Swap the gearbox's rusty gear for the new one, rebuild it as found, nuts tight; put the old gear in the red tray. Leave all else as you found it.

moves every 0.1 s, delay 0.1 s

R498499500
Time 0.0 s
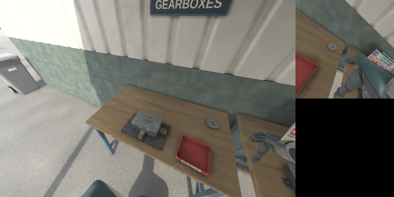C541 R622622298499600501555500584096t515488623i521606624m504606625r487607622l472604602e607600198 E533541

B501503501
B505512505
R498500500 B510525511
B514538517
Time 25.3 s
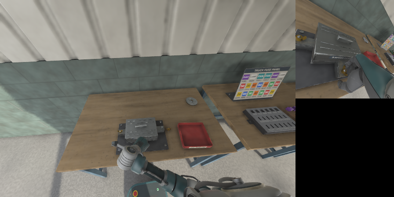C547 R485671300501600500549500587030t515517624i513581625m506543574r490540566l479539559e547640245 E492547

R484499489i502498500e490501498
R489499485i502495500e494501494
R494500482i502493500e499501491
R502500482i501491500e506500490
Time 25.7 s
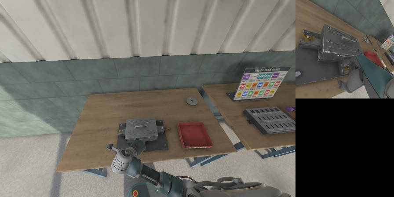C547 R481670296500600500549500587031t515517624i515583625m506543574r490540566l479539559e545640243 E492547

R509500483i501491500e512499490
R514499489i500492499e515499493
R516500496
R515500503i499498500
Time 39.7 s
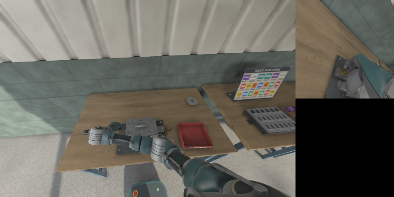C547 R445670324515599498515500599028t515517624i515577625m506543574r490541566l479539559e516622285 E492547

R495503492e497496504
R495499490e497496503
R498499490e499497503
R500500488i500497500e501498503
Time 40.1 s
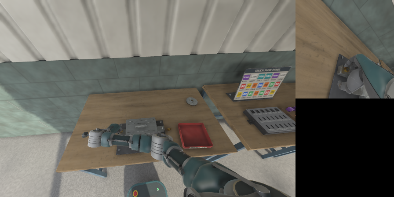C547 R443671321515599498515500599030t515517624i515581625m506543574r490541566l479539559e516620286 E492547

R502500488i500494500e502499504
R505499487i500493500e506498506
R510499487i500492500e510496509
R514499492e513494512
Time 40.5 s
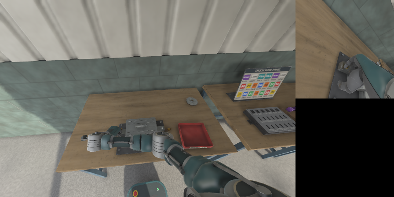C547 R445671316515599498514500599027t515517624i516576626m506543574r490541566l479539559e519619289 E492547

R517500499i499496500e515493514
R516500506e514494511
R513500510i499501500
R508500513i499503500
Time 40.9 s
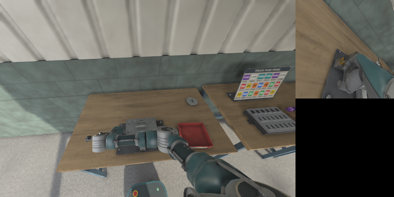C547 R451671318515599498514500599025t515517624i515571625m506543574r490541566l479539559e524617293 E492547

R504500516i499505500
R497500516i499506500
R491500514i499507500
R485500508i500507500
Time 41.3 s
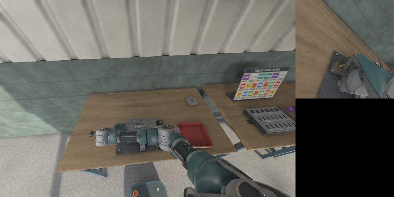C547 R450671324516599497515500599026t515517624i514574625m506543574r490541566l479539559e523616295 E492547

R482499501
R483499495
R485499490
R489499486
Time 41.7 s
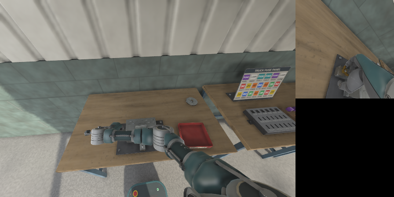C547 R444671323516599497515500599030t515517624i514581625m506543574r490541566l479539559e517615293 E492547

R494499483i501497500
R500500482i502494500e501503499
R506500482i502492500e507503500
R513500487i501490500
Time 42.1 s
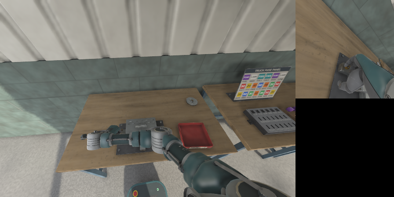C547 R444670317515599498515500599030t515517624i516582625m506543574r490541566l479539559e517616292 E492547

R516500493i500491500
R517500501i499494500
R516500506
R512500511i499501500
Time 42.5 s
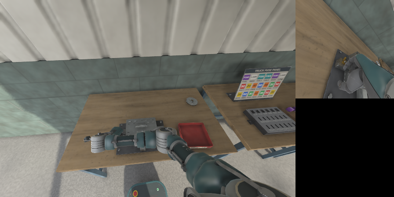C547 R450671317515599498514500599025t515517624i516571625m506543574r490541566l479539559e523617293 E492547

R508500514i498503500
R502500516i498505500
R496501516i498507500
R489500512i499508500
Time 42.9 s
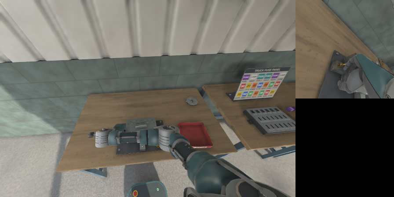C547 R451671323516599498515500599025t515517624i514572625m506543574r490541566l479539559e524616295 E492547

R484499507i500507500
R482499500i500505500
R483499494e484496498
R486500489
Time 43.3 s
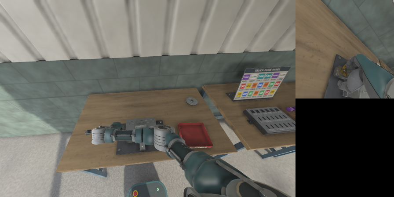C547 R445671324516599497515500599030t515518624i513581625m506543574r490541566l479539559e517615294 E492547

R490500485i502498500
R496500482i502496500
R502499481i502493501
R509500484i501491500
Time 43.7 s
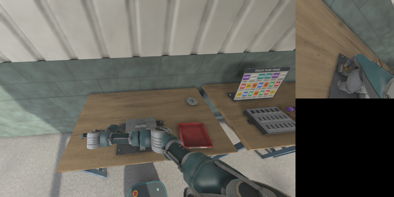C547 R443670318515599498515500599031t515517624i515583625m506543574r490541566l479539559e516616292 E492547

R514500488i501490500
R516500496i500492499
R515500503i500495500
R510500503i499498500
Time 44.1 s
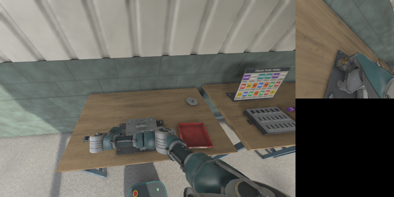C547 R449670317515599498514500599025t515517624i517572625m506543574r490541566l479539559e522617292 E492547

Ri499501500
Ri498503500
Ri498504500
Ri498505500
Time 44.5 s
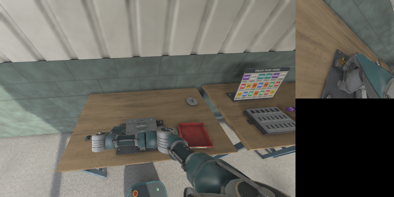C547 R450670317515599498514500599025t515517624i515572625m506543574r490541566l479539559e523618293 E492547

R503500502i498505500
R507500506i499505500
R509500511i499506500e508496507
R506500515e505494508
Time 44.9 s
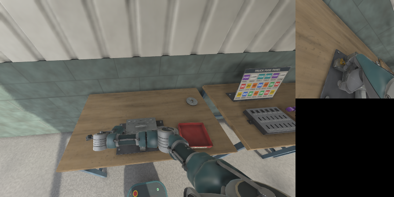C547 R452670319515599498515500599026t515517624i515573625m506543574r490541566l479539559e525617294 E492547

R499501516i499507501
R492500514
R486499509
R482499502
